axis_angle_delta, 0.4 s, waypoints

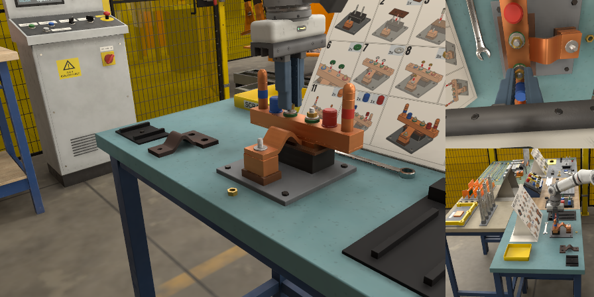R 613 -312 954, 1 -1 -100, -98 -19 -1, 12. Base. Camera 253 -817 1120, 40 84 -36, 89 -45 -6

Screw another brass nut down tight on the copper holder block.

position: -0.1 0.1 0.0; rotation: 0.01 -0.01 -1.00 54.3; gripper: 0.0
base: 0.0 0.0 0.0
